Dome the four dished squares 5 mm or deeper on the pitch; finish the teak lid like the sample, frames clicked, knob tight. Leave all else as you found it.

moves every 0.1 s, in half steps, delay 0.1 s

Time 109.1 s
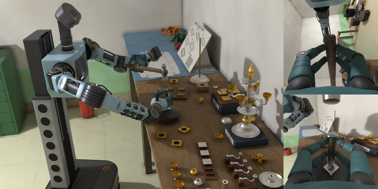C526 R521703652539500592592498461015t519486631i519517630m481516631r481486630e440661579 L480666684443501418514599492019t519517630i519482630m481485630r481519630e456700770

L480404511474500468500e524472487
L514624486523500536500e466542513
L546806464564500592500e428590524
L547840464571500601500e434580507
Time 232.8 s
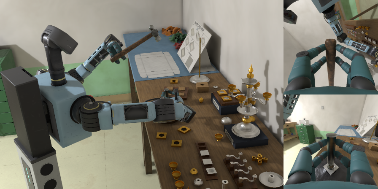C526 R523703652462501593593497538014t518486631i519517630m481516631r481486630e513664543 L465646645519502402542590510019t519517630i519482630m481484630r481518630e393689685

L520638501493500550500e488532484
L477414493506500469500m501544466e501482510
L473384492510500459500m501547464r501454461e500476516
R498500498 L493482495503500492500m501542466r501450459e500496502
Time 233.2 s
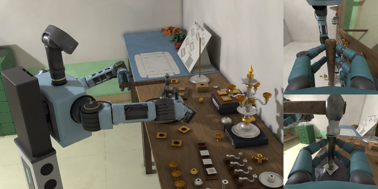C526 R523703652462501593593497538014t518486631i519517630m481516630r481485630e513663542 L471676646518502402504600502019t519517630i519482630m481486630r481520630e389697682

L508558499497500518500m501544465e499512492
L508550501e499510494
R498502498 Le500504498
hold
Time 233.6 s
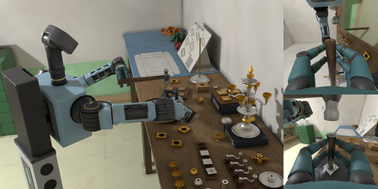C526 R523703652462501593593497538014t518486631i519517630m481516630r481485630e513663542 L470675646518502402505600503019t519517630i519482630m481485630r481519630e389696682

hold
L500498500
hold
R498500498
L492460497501500480500
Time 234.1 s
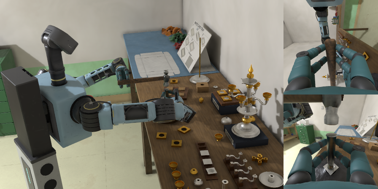C526 R523703652462501593593497538014t518486631i519517630m481516630r481485630e513664542 L470676645518502402504600503019t519517630i519482630m481485630r481519630e389697682

L480394497504500456500e511478510
L464306495511500423500e528454518
L450228493517500393500e557420522
L461308492511500423500
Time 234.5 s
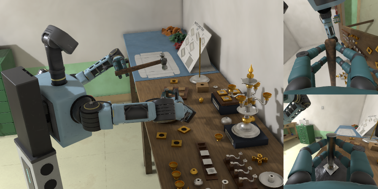C526 R523703652462501593593497538014t518486631i519517630m481516630r481485630e513663542 L467656645518501402529595507019t519517630i519482630m481485630r481519630e390693684

L499512496498502500500
L540728504485500581500e459570478
R500502500 L567854510478500628500e461590462
L542754504485500591500e478556473
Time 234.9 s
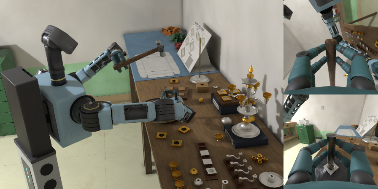C526 R523703652462501593593497538014t518486631i519517630m481516630r481485630e513664543 L468660645518501402526597505019t519517630i519482630m481484630r481519630e393691684

L493508495500500502500e496502499
L453276491516498417500e518446527
L433152490522498372500i501547462m501545464r501452460e553404536
L447252490i501547462m501542466
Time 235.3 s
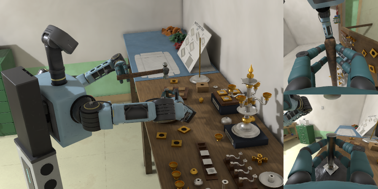C526 R523703652462501593593497538014t518486631i519517630m481516630r481485630e513663542 L468660646518500402524597505019t519517630i519482630m481486630r481520630e390695683

L491488495501502492500
L538716503485502577500e463566479
L567850510478500626500m501545464r501452459e463588460
L544752504e480556471
